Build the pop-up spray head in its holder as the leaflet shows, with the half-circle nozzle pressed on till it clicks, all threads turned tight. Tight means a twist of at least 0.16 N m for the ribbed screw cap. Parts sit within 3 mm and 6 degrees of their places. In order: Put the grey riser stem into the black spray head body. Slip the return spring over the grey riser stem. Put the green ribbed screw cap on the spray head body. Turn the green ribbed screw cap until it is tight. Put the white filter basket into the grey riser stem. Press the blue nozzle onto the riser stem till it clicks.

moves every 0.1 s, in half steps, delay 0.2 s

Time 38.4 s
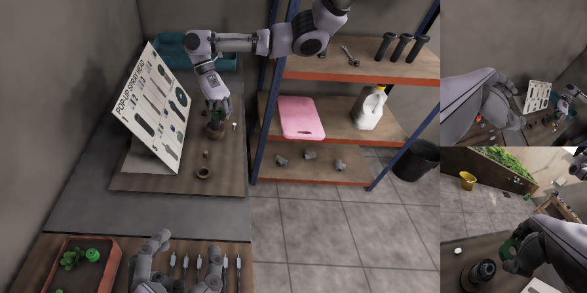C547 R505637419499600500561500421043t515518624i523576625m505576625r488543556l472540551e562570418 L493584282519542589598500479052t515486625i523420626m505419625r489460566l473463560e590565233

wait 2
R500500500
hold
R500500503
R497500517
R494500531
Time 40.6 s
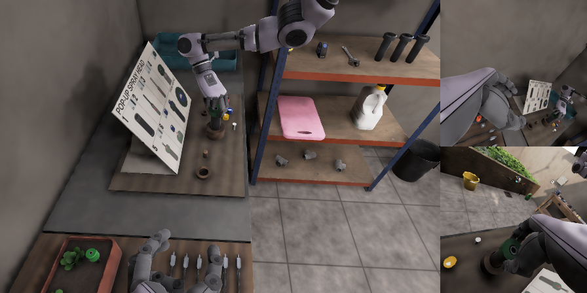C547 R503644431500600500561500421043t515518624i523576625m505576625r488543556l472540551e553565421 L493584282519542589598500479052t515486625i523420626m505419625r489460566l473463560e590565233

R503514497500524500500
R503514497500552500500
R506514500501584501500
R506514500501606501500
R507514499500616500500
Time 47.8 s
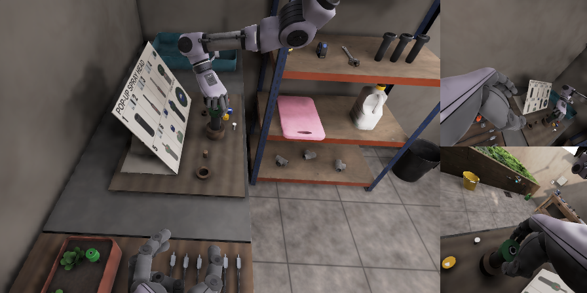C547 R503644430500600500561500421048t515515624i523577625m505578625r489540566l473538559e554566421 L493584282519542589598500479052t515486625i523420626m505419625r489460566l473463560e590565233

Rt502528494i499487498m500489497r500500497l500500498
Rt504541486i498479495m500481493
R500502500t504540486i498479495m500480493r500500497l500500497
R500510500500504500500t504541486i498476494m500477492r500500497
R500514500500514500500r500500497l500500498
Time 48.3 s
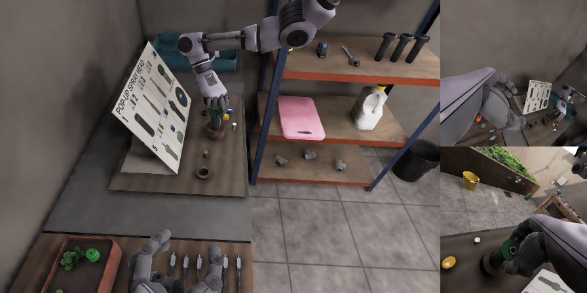C547 R503644430500600500561500421044t515518624i523577625m505577625r489540563l473538557e554566421 L493584282519542589598500479052t515486625i523420626m505419625r489460566l473463560e590565233

R501514499500530500500r500500497l500500498
R503514497500550500500m500478493r500501497l500500498
R503514497500582500500
R504514499500608500500t505541485i498478495r500501498l500501498
R504514499500618500500
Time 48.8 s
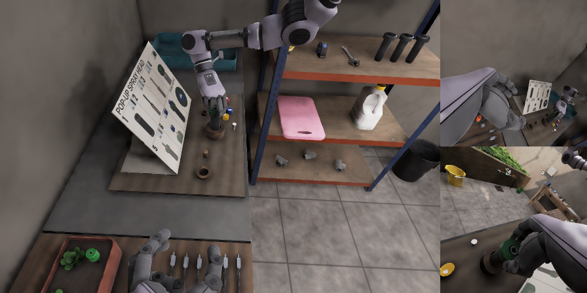C547 R503644430500600500537500407043t514518624i523576625m505576625r488540558l473538554e562566428 L493584282519542589598500479052t515486625i523420626m505419625r489460566l473463560e589565233

R503514497500620500500
R503514497500620500500r500501499l500501499
R504514499500616500500
R503514500501608501500
R504514499501602501500
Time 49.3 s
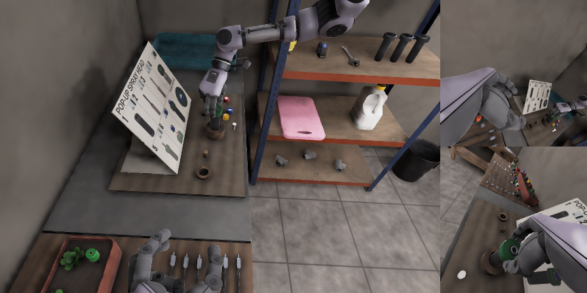C547 R503644430501600500437501423043t514518624i523576625m505576625r488542556l472539552e591564436 L493584282519542589598500479052t515486625i523420626m505419625r489460566l473463560e589565233

R504514499501602501500
R504516499501598501500
R503516497500600500500
R503516497500602500500
R503516497501606499500
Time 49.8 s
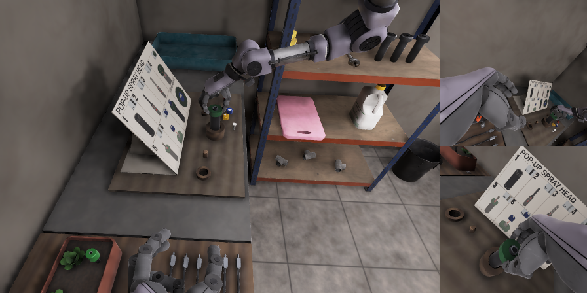C547 R503644430500600499400500504043t514518624i523576625m505576625r488542556l472540552e603571419 L493584282519542589598500479052t515486625i523420626m505419625r489460566l473463560e590565233

R504516499501612499500
R504516499501616499500
R504516499501618499500
R504516499503620497500
R506514500501620496500
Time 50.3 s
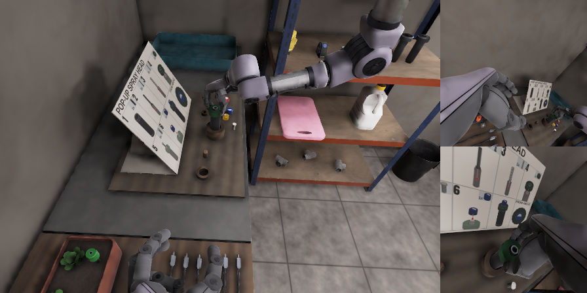C547 R502645430499600499449501586043t513517624i523575625m505576625r488542556l472540552e592577399 L493584282519542589598500479052t515486625i523420626m505419625r489460566l473463560e590565233

R504514499500618497500
R506514497500618497500
R506514497500614497500
R506514497500600497500
R506512497499576496500
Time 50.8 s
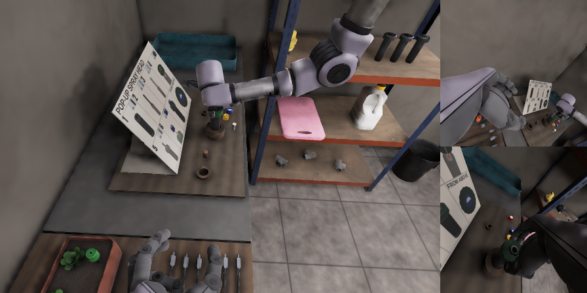C547 R502645431499600500551501586043t512517624i523575625m505576625r488542556l472540552e565575395 L493584282519542589598500479052t515486625i523420626m505419625r489460566l473463560e590565233

R506512497497542497500
R504512496499514499500
R504512496
hold
Rt505531492i499485497m500485496r500501500l500501499
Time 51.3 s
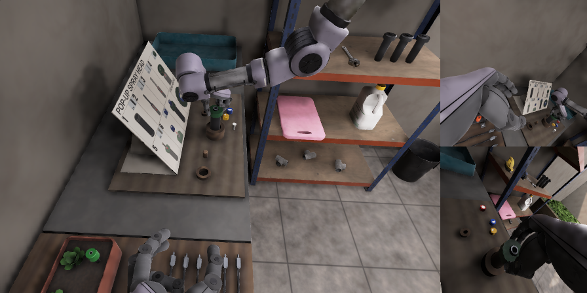C547 R503645431500600501584500555043t512517624i523575625m505576625r488542556l472540552e556573397 L493584282519542589598500479052t515486625i523420626m505419625r489460566l473463560e590565233

R503508497t501509499i500496499m500495499r500501500l500500499
R503506497t500499500i500501500m500500501r500499500l500499500
R503502497m500501500r500499500l500499501
R503500497i500501500
R503498497499496501500t500500499m500501500
R501498499500488500500t500498500i500503500m500503500
R500500500500470500500t502493500i501507500m500507500r500499503l500499502
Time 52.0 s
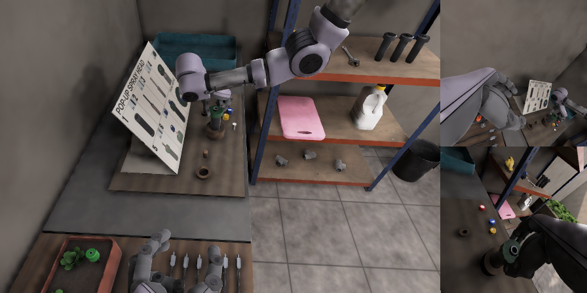C547 R503645430500600500584500555048t511514624i523577625m505578625r488542556l472539552e556573397 L493584282519542589598500479052t515486625i523420626m505419625r489460566l473463560e590565233

R499500501500446500500t503492500i501509500m500509500r500499505l500499505
R501502499500418500500t503496500i500505500m500505500r500499505
R501502499499396501500i500501500m500501500r500499506l500499504
R501502499500384503500t501501501m500498500l500500503
R500500500500384503500r500500503l500500502
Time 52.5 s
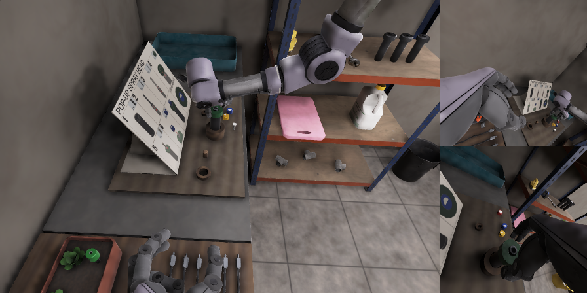C547 R503644430501600499538501592064t514507624i524585625m505586625r489540562l473538557e571577394 L493584281519542589598500479052t515486625i523420626m505419625r489460566l473463560e589565233

R500500500501382501500m500499500r500500502
R499500501500384503500l500500501
R500500500500384503500
R501498501500382503500
R500498500497386503500
